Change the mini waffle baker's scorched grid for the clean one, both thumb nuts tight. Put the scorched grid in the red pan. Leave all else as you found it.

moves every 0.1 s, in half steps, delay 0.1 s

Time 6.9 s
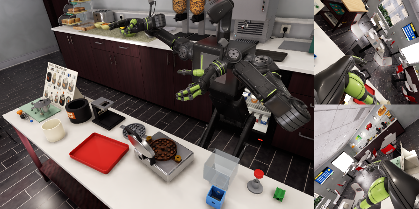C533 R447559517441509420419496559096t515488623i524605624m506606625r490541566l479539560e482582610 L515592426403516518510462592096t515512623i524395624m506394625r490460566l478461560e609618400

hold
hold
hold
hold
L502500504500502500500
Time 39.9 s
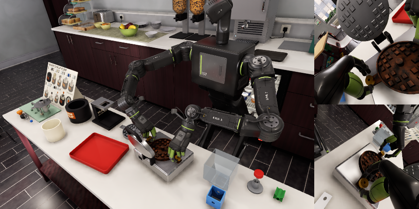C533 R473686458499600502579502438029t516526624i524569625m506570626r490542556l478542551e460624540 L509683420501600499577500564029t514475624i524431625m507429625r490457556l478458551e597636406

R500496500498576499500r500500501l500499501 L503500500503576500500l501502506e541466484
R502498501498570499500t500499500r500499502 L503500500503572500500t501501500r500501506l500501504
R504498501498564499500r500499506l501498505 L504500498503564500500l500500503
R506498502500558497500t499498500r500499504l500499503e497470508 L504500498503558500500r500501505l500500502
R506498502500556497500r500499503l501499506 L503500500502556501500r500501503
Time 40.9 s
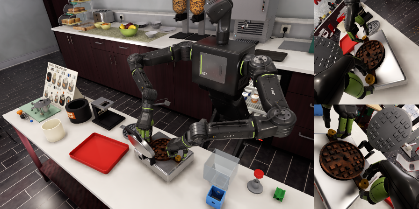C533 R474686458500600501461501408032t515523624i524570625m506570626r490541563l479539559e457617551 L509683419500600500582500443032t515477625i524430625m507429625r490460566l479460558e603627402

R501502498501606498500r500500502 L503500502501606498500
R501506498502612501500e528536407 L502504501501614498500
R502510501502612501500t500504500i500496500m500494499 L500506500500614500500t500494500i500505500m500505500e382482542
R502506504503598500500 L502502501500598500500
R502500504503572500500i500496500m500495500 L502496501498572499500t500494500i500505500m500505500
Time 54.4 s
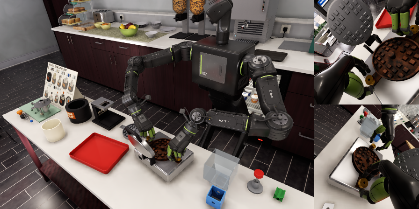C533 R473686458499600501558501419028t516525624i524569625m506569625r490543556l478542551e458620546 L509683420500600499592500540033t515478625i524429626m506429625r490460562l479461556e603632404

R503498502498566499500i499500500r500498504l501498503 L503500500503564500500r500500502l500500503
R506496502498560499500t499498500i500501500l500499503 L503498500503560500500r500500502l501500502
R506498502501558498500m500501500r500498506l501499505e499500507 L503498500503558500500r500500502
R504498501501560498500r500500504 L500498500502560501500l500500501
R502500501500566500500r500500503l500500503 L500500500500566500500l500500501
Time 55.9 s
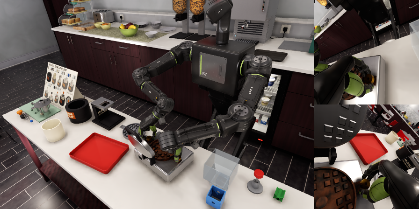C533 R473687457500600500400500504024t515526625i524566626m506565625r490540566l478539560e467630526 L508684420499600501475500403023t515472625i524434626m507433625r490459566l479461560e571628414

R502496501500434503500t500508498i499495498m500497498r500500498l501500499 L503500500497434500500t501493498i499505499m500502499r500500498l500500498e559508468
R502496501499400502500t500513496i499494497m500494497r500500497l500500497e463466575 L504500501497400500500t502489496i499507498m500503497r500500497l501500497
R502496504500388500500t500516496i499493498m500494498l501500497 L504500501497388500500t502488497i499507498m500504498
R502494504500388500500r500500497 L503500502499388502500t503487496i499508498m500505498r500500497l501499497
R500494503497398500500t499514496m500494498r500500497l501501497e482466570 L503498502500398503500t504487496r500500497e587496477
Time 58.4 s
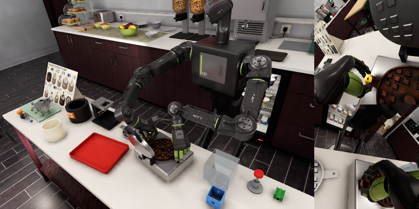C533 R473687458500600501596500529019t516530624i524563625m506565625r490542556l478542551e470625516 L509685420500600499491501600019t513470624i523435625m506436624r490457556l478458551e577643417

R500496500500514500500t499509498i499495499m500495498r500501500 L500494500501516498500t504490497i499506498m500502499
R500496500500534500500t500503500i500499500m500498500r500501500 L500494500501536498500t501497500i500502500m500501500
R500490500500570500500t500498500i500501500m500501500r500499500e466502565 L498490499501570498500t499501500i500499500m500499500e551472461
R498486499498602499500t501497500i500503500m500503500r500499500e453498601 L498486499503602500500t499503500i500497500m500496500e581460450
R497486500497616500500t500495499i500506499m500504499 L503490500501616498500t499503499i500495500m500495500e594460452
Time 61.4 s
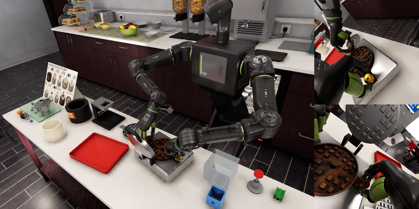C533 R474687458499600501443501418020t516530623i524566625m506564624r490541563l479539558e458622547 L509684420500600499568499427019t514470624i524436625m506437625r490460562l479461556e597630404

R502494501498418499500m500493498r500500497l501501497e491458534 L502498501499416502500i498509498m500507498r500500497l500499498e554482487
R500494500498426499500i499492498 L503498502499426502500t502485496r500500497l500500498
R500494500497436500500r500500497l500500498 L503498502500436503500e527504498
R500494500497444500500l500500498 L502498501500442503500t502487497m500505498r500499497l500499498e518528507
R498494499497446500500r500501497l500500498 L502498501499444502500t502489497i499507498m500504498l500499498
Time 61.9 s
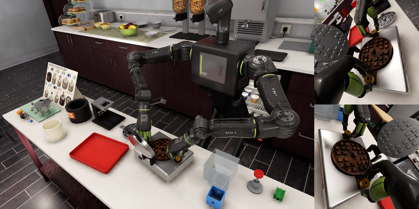C533 R474687458499600501507501400019t516530624i524565625m506564625r490540559l479540554e457613551 L509684420500600500599500486019t514471624i524436626m506437625r490460558l479460553e607630403

R498494499499444502500 L502498501500444500500t503488497m500505498
R497494500499442502500t499512497l500501498e503534492 L502498501500442500500t502490497i499506498m500504498r500499499l500499499
R497494500500442500500r499501499e507560491 L502496501499440502500t502491498m500503499l500499499
R499494502498440499500e511562480 L500496503499440502500r499499499
R499494502500430500500e516556464 L499496502500430500500t502488497i498508498m500505498r499499499
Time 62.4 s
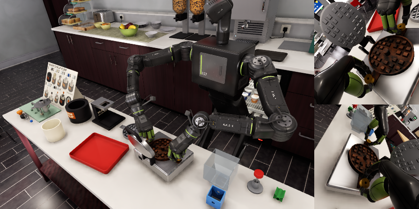C533 R474687458500600501553501415019t517530624i524565625m506563625r490542557l479541552e458619549 L509684420500600500594500535020t515471624i524436626m506437625r490458556l478458551e606634404

R499494502499410502500t498512496r500501499l500501499 L499494502498410499500t502489497i498507498
R499496502499394502500 L498492503497394500500t503486496i498508498m500506498
R500494500500386500500 L498490503499386502500t503484495i499509497r500499500
R502492501502392501500e542484383 L499488504499392502500e406526548
R502492501502412501500t497511497e539476406 L499490504497412500500e422508540
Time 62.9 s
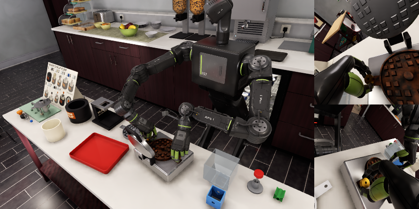C533 R473687457500600500600500501019t516530624i524566625m506564625r490543556l478542551e466626524 L509684420499600501519499598019t515471624i524436626m506438625r490457556l478458551e585645414

R500490503500438503500 L499492504498440499500e442476515
R502490504502470501500 L500494503498472499500e469470501
R500492503502492501500
Lt502489497i498507498m500504498
Lt501490497
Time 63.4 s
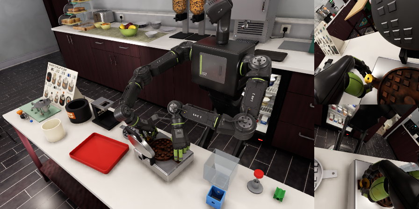C533 R473686457500600500596500529019t514530624i524565625m506564625r490543556l478542551e470624516 L509683420499600499492501600019t515470624i525436626m506437625r490457556l478458551e577641416

R500494503502504501500t500507498i499495499m500496498
R500498503502516501500t500501500i500499500m500499500 Lm500503499
R500498503500538500500t500498500i500502500m500502500
R500492503500570500500t500496500i500504500m500503500
R500488503500594500500t501496500i500504500m500504500e458502594
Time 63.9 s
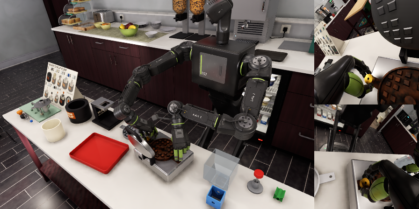C533 R473686457499600501600501499023t513528624i524568625m506566626r490543556l478542551e466625525 L509683420500600500492500600020t515471624i524436626m506437625r490457556l478458551e577641416

R500492503500602500500e463500601
R502496504501602498500i500499500e472498596
R503496502498600499500t500499500i500499500m500502500r500499502l500499501
R503498502498594499500t500498500r500499504l500498504e484474569
R504502501498580499500l500499503
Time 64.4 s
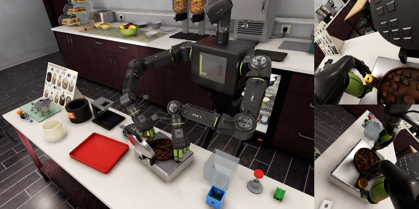C533 R473685458499600501564501423029t514525624i524569625m506570626r490542557l478541551e459624545 L509683420500600500492500600019t515471624i524436626m506437625r490457556l478458551e577641416

R504506501498568499500
R506506502500564500500t501504500m500494499r500499507l501499506
R506504502501562498500
R506500499498554499500m500495500
R503498500498520499500t500503500m500496500
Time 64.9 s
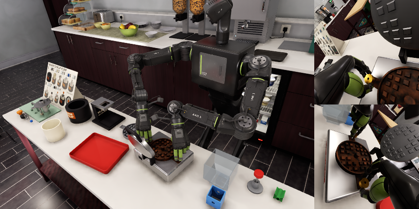C533 R474687458500600501505501400025t515527624i524569625m506566625r490540565l479539559e457618553 L509683420500600500492500600019t515471624i524436626m506437625r490457556l478458551e577641416

R503496500500482500500t500498500m501500500
R500498500500456503500t501504499i499497499m500498499r500500499l500500499
R500498500500444503500t501507498i499496499m500497498r500500497l500500497
R500496500500440500500t501507499m500497499l501500497
R503498500500432500500t500506499i500497500r500500497e508538473
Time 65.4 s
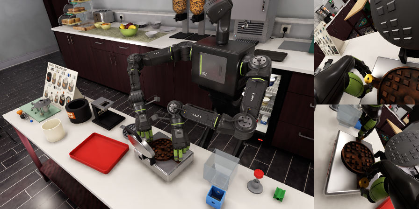C533 R473687458499600501533501406020t516530623i523568625m506564624r490541564l478539558e457618552 L509683420500600500492500600020t515471624i524436626m506437625r490457556l478458551e577641416

R503498500499422502500t500507498i500495499m500497499r500500497l501501498
R504498501500412500500t500508498m500496499l500500498
R504498501500404500500m500496498r500500497l500500498
R504498501499400502500t501510498i499493499m500494498r500500497l500500498e526504403
R503496502499398502500t502511497i499492499m500493498l500501498
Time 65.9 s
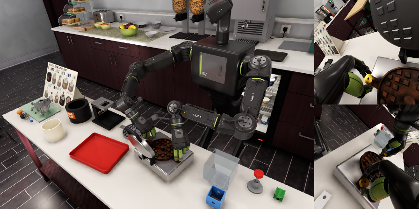C533 R473687457500600500591500459019t514531623i524567625m506564624r490540560l479540555e461626539 L509683420500600500492500600019t515471624i524436626m506437625r490457556l478458551e577641416

R503494502500404503500t502512497r500501497l500501498
R503494505502422501500i499492498m499492498l500501498
R502494504502448501500
R502496504502476501500t503513496r499501499l500501499
hold
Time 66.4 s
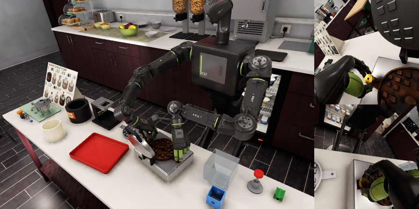C533 R473686457500600500596500528018t514531624i524566625m506562625r490541557l478541552e470624517 L509683420500600500492500600020t515471624i524436626m506437625r490457556l478458551e577641416

R501498506500498500500
Rt503514496m500495498r500501499
hold
R500496503 L502494501
R502488504 L502486504e497486495
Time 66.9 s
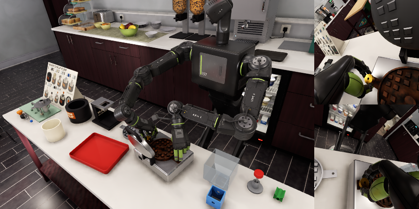C533 R473686457500600500596500530018t514531624i524566625m505562625r490543556l478542551e470624516 L509683420500600500492500600020t515471624i524436626m506437625r490457556l478458551e577641416

R507482511 L507482508e496472489
R517482521 L518482517e498462483
R527488527e479492532 L527488527e502464484
R533498532 L532500533t500488497m500504499e504476488
R533508532 L533510532e503484492
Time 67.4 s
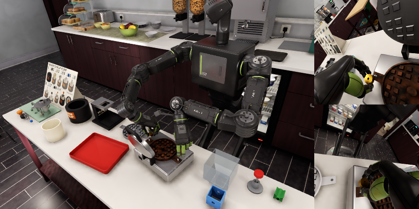C533 R477683462500600500596500529018t515531624i524566625m505562625r490543556l478542551e467623521 L513680425500600499492501600019t515471624i524436626m506437625r490457556l478458551e577634413

R532516531 L532514528t500489497e504492495
R525512523 L524512521e502496497
R513506513 L513506513
hold
hold
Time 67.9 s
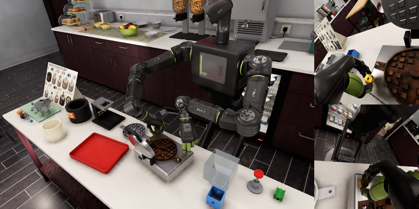C533 R483686468500600500596500529018t515531624i524566625m505562625r490543556l478542551e464624529 L519683430500600499492501600019t514471624i524436626m506437625r490457556l478458551e578632411

R503502500 L502502501e498496499
R503506500 L502506501e496490499
R502508501 L502508501e497488498
R502508501 L502508501e497488498
R502508501 L502508501e496492499
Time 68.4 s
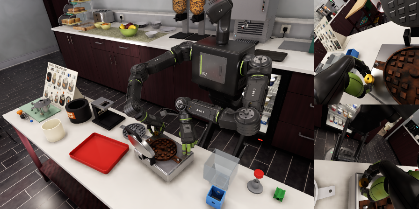C533 R483688467500600501596500529018t515531624i524566625m505562625r490543556l478542551e464625528 L519685430500600500492500600019t514471624i524436626m506437625r490457556l478458551e578631411

R502506501t502510497i499494498m501496498 L502506501t502492499i499505499m500503499e494492501
Rt501503499i500498499m500499499 L502504501t501497500i500502500m500501500e498494499
R500504503t500499500i500501500m500501500 L500500500t500501500i500499500m500499500
Rt500497500i500503500m499503500 Lt499503500i500497500m500497500
Rt500495500i500505500m500505500 Lt499505500i500495500m500495500
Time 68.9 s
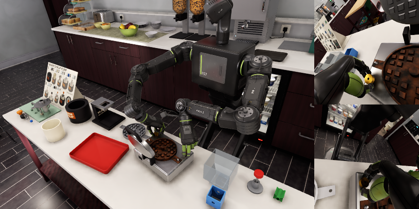C533 R483689467500600500596500529021t515529624i524568625m505563625r490543556l478542551e464626528 L519687430500600500492500600023t514473624i524434626m506435626r490457556l478458551e577629411

Rt500493500i500507500m500509500r500500503l500499501 Lt500507500i500493500m500492500r500502503l500502504
Ri500503500r500499504l501498505 Lt501504500i500496500m500494500r500501503l500501503
Rt500494501i499500501m501504501r500498507l500499504 Lm500497500r500502506l501502506
Rt500496501r500499504l500499503 Ll501500503
Ri500499500r500501503l500500502 Ll500500503
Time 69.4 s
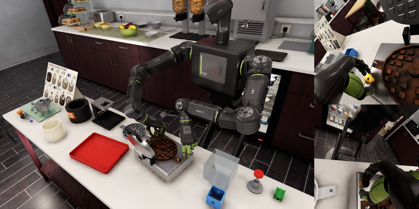C533 R483689468500600500596500529035t515521624i524572626m506572625r490541562l478540555e464626528 L519687430500600500492500600035t515478624i524429626m506428626r490459562l478460556e577629411

Ri500499500r500500502 Lr500500502l500500502
Rr500500502l501500502 Lr500500502
Lr500500502
Rr500500502l500500502 Lr500500502l501500501
hold
R503496500r500499501 L503496500
R503474500t501500500l501499501 L503482500r500501501l500501501e499480494
R502452497500506500500t500501500 L503464500e495456491
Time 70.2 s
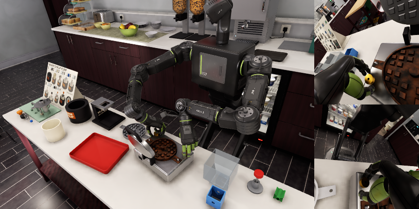C533 R483687467500600501596500529035t515521625i524571626m506571626r490540566l478540559e464625528 L519686430500600500492500600035t515478624i524429626m506428626r490459565l479460559e577627411

R502456494500530500500 L505454494500504500500e501444486
R502472491500556500500 L511450483500512500500e515436481
R500478490500572500500t500501500 L516442470500520500500e537422473
R502478488500580500500 L524436460500526500500e554424471
R501478486500582500500 L529440457503528502500e579444471
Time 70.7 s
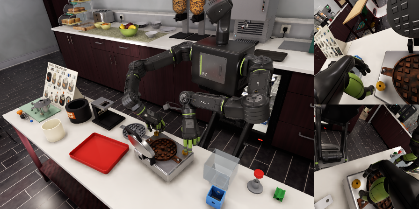C533 R483680465499600501597501477034t515522625i524571626m506571626r490540566l479539560e460622540 L522671424499600499506501600034t515478624i524429626m506428626r490460566l478461560e584609405

R501476486498582499500 L535448456504528508500
R501476486498582499500 L540462460507522526500
R502476484500582500500e492468539 L539472464514518544500
R504480485500578500500 L539480470517516549500e661528497
R503480487498574499500 L539484470517514547500
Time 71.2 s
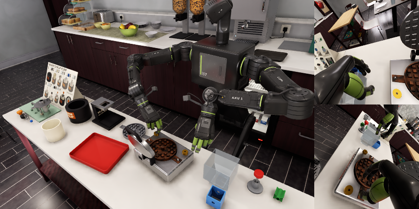C533 R483674460499600501553501415034t515522625i524571626m506571626r490540566l479539560e457615552 L531661414472595510527498596034t515478624i524429626m506428626r490460566l478461560e620607400

R503482490500570497500e498482509 L538488471515512545500
R503482490500568497500e500510503 L536488475514512544500
R500484490500566500500e503532492 L533490475513512541500
R500484490500562500500e504526483 L530492478513512538500
R499488492500552500500 L526494480511510532500
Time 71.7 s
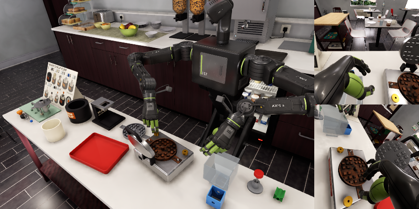C533 R484670457500600500497500400034t515522625i524571626m506571626r490540566l479539560e457616553 L538657407442577525538499592034t515478624i524429626m506428626r490460566l478461560e649610409

R501492496500534500500 L518496487508506522500
R501494498500516500500 L509496495506504512500
R499498502500506500500
hold
R500498503
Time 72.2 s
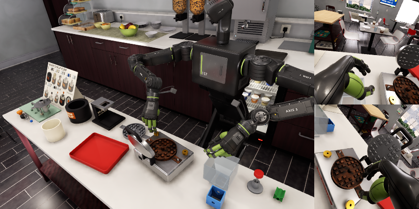C533 R483669455500600500475500403034t515522625i524571626m506571626r490540566l479539560e457618549 L541656405433567532543500590034t515478624i524429626m506428626r490460566l478461560e659610415

hold
hold
R500498503
R499498504
hold
hold
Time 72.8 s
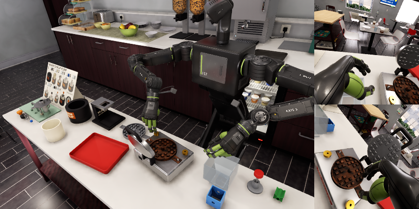C533 R484669455499600500475500403034t515522625i524571626m506571626r490540566l479539560e457618549 L541656405433567532543500590034t515478624i524429626m506428626r490460566l478461560e659610415

R500500503
hold
hold
Rt500498500i500504500m500498498
Rt500489502i498514502m499485489
Rt499476501i495526501m499477474
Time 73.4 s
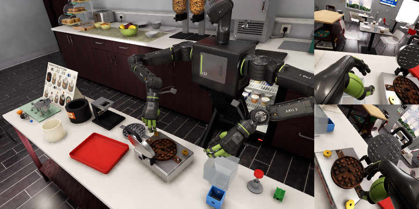C533 R483669456500600500475500403035t515521625i524573626m506570624r490540566l479539560e457618549 L541656405433567532543500590034t515478624i524429626m506428626r490460566l478461560e659610415

Rt500470499i493529498m500476457
Rt500476497i493520496
Rm501497479
Rm500498492
Rm500500494
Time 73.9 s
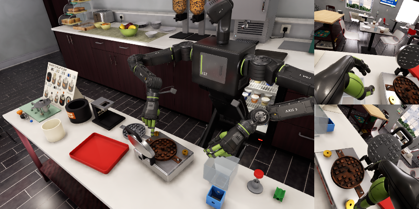C533 R483669456500600500475500403070t515489623i515605624m506544579r490540566l479539560e457618549 L541656405433567532543500590034t515478624i524429626m506428626r490460566l478461560e659610415

Rt500506501i500497501
R502500501498502496500t500516501i500488501
R502502497496506492500t500516501
R503506492492512488500t500513500i500487500
R506512489488516483500t500512500i500488500
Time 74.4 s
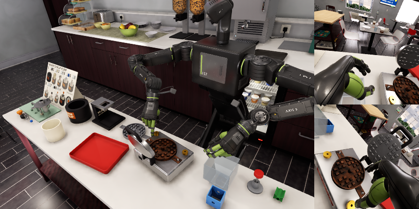C533 R484669454504600498472499404050t515503624i515593625m506544574r490540566l479539560e458620550 L541656405433567532543500590034t515478624i524429626m506428626r490460566l478461560e659610415

R504514488488520480500t500514500i500487500
R506514487486522479500t500515500i500487500
R507516485485520478500t500511500i500488500
R507516485486520476500t500498500i500498500
R507514485486522479500t500503499i500494499m500500499r500500499l500500499
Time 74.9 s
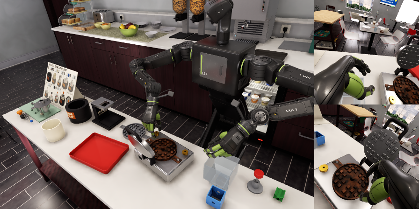C533 R486674450520597485456495411025t515520624i515576625m506544574r490540566l479539560e459626551 L541656405433567532543500590034t515478624i524429626m506428626r490460566l478461560e659610415

R507516485486522479500t500502500i500495500m499500500r500500501l500501500
R507516485485520478500t500504500i500496500m500500501l500501500e509530505
R508518486485520478500t500503500i500497500m500500501r500500501l500500501
R507518488486522479500t500504499i500496499m501500500r500500499l500499500
R506516487486522479500t500501500i500499500r500500499
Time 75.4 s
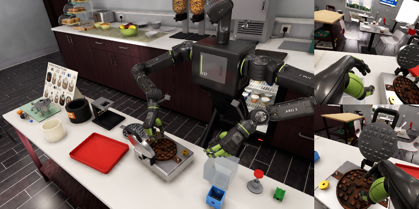C533 R489679444536586465436496424019t515523624i515570625m506543575r490540567l479539560e462638553 L541656405433567532543500590034t515478624i524429626m506428626r490460566l478461560e659610415

R507514488488518480500t500503500i500497500m500500499l500500499
R507512491490516484500t500500501i500501501m499500500l501500500
R505508494493512489500t500504500i500496500
R502504497495506493500t500499500i500501500l500500501
R500500500
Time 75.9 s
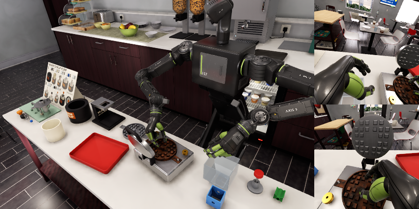C533 R491682440542577452425500434015t515525624i515569625m506543574r490540566l479539559e466645553 L541656405433567532543500590034t515478624i524429626m506428626r490460566l478461560e659610415

R500500503498502499500
R500498503
hold
hold
R503512500
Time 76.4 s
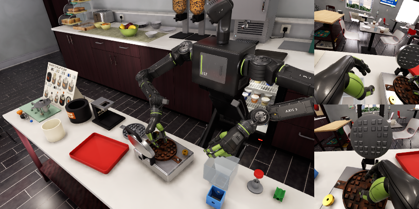C533 R491682440543576450424500435017t515524624i516569625m506543574r490540566l478539560e466646553 L541656405433567532543500590034t515478624i524429626m506428626r490460566l478461560e659610415

R507526498
R506528499
R503520502
R500516503
R500514503
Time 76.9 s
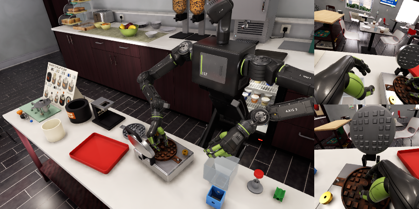C533 R492687439543576450424500435016t516525624i516569625m506543574r490540566l478539560e468649553 L541656405433567532543500590034t515478624i524429626m506428626r490460566l478461560e659610415

R502514504
R502512501t498503500i500496500
hold
hold
Ri500496500
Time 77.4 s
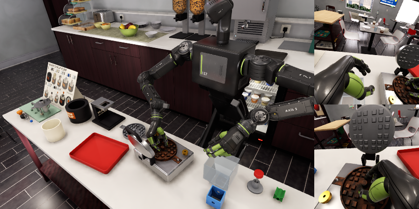C533 R492688440543575450424500435014t518525624i516566625m506543574r490540566l479539560e468650553 L541656405433567532543500590034t515478624i524429626m506428626r490460566l478461560e659610415

Rt497503500i500496500
Rt497498500i500496500
Ri500496500
Ri500498500
Rt498512497i502489496m500500499r500500499l500500499
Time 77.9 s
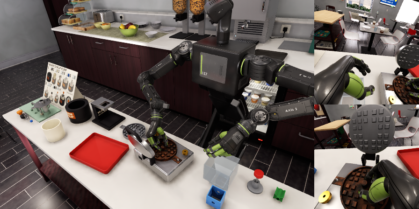C533 R492688439543575450424500435013t518525624i516562626m506543574r490540566l479539560e468649553 L541656405433567532543500590034t515478624i524429626m506428626r490460566l478461560e659610415

R504510501t499525493i504477490m500500497r500500497l501500497
Rt501535487i506469484
Rt502529489m500500497r500500497l501501497
Ri503471485m501500497r500500497l501500497
Rm501500497
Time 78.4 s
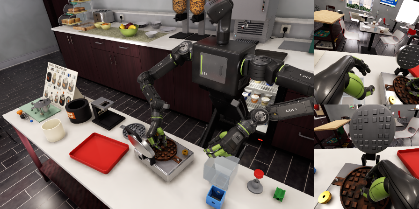C533 R492688439543576450424500435003t516532623i516558624m506543570r490540562l479539556e468650553 L541656405433567532543500590034t515478624i524429626m506428626r490460566l478461560e659610415

Rm500500497r500500497l500500498
Rm500500497r500500497l500500498
hold
R503504502i505470484m500500497r500501498l500501498
R503496502e495492496
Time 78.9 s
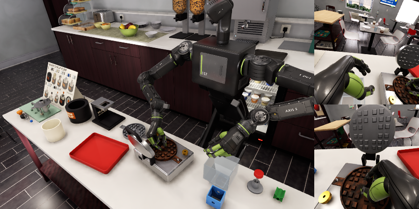C533 R492688439543575450424500435003t516533623i517559624m507544566r491540558l479539553e469650553 L541656405433567532543500590034t515478624i524429626m506428626r490460566l478461560e659610415

R502488501
R502480501t504527488m500501498r499501499l500501499
R500472503
R500470503
R500464503t505528488i505471485r500501499l500501499
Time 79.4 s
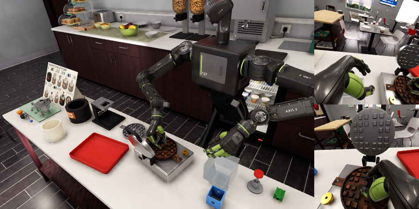C533 R492685439543576451424500435004t515532623i517558624m507545563r490541557l478541552e467648553 L541656405433567532543500590034t515478624i524429626m506428626r490460566l478461560e659610415

R500458503
R500464503
R500480503
hold
hold
